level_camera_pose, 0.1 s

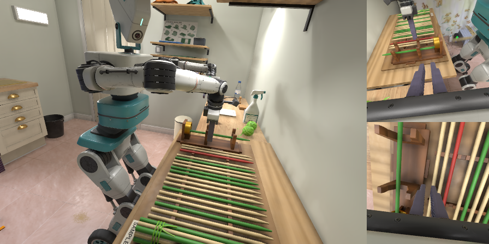R 160 374 746, 4 98 17, -21 18 -96, 14. L 166 250 1080, -18 58 -80, -97 0 23, 16. Base. Camera 467, 3 38 93, 100 -8 0
R540594437504598517479518404014 L541562520482558420403500523016 B500500500

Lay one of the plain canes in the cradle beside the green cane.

R533599436500600504478504402014
